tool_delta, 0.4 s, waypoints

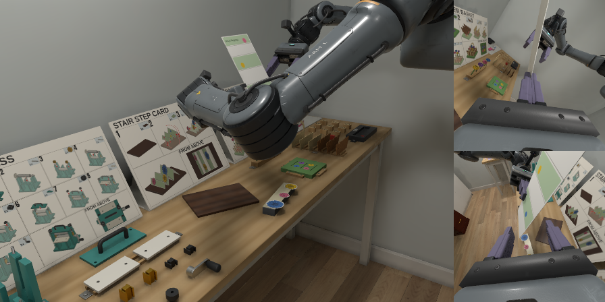R 154 204 1209, -52 53 -67, -79 0 61, 66. L 64 238 1087, 60 0 80, 68 -53 -51, 0. Base. Camera 1396, -1 35 94, 100 3 0

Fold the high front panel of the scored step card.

R499498500498494495500 L501500500 B500500500
